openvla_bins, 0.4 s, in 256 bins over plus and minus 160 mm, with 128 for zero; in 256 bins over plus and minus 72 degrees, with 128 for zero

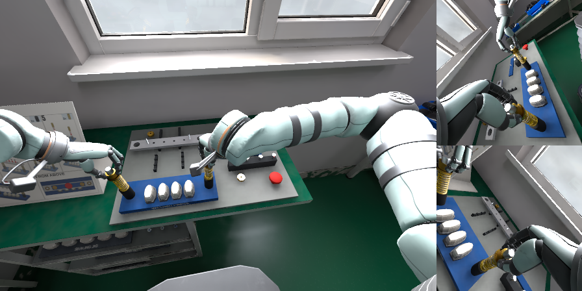R -28 40 467, -5 66 75, -41 -70 59, 16, tips 12 24 104, 20 53 106, 5 53 105. L -273 67 436, 2 68 73, -78 47 -42, 16, tips 13 -23 104, 20 -51 106, 5 -52 105. Base. Head -9 41. Camera 550, 2 -65 -76

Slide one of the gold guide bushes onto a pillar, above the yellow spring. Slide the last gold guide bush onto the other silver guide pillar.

128 127 127 128 128 128 49 128 117 131 129 134 130 128 133 130 128 127 127 128 128 128 48 125 141 131 130 119 131 128 124 130 128 128 128 128 128
